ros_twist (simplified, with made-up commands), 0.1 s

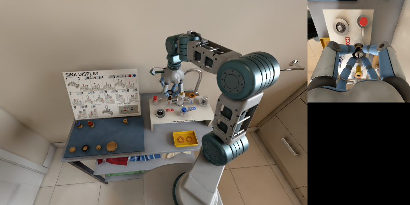R 512 22 216, 0 0 -100, 71 -71 0, 32, tips 0 -26 157, 27 0 157, 0 25 157, -24 0 157. Base. Head -5 50. Camera 17 156 726, 64 -6 -77, -9 -100 0

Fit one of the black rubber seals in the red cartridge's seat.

twist: {linear: {x: 0.000, y: 0.000, z: 0.000}, angular: {x: 0.00, y: 0.00, z: 0.00}}
gripper: {position: 0.017}
thumb: {thumb_x: 0.000, thumb_y: 0.000, thumb_z: 0.000}
index: {index_x: 0.000, index_y: 0.000, index_z: 0.000}
middle: {middle_x: 0.000, middle_y: 0.000, middle_z: 0.000}
ring: {ring_x: 0.000, ring_y: 0.000, ring_z: 0.000}
cmd_vel: {linear: {x: 0.000, y: 0.000}, angular: {z: 0.00}}
head: {pan: 0.00, tilt: 0.00}
